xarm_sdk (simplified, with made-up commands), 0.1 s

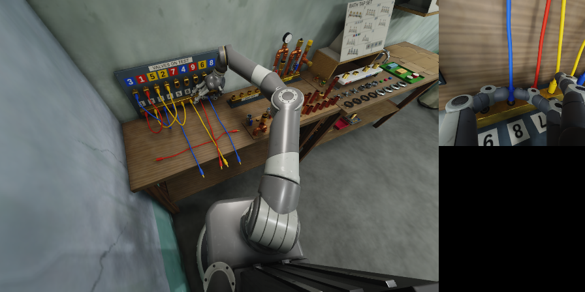R 792 128 60, 8 36 -93, -25 91 33, 6, tips 0 -17 157, 30 94 176, 0 13 161, -30 95 176. Base. Camera 10 149 692, 56 -6 -83, -11 -99 0
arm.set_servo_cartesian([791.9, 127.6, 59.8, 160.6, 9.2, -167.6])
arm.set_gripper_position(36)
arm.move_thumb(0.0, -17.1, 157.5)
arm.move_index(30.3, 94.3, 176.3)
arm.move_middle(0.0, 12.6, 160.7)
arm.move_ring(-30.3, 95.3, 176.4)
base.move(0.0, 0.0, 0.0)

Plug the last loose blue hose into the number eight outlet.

arm.set_servo_cartesian([798.2, 128.9, 60.7, 160.6, 9.7, -167.9])
arm.set_gripper_position(0)
arm.move_thumb(0.0, -7.1, 151.5)
arm.move_index(30.3, 94.0, 177.1)
arm.move_middle(0.0, -3.4, 151.7)
arm.move_ring(-30.3, 95.4, 175.8)
base.move(0.1, 0.0, 0.0)
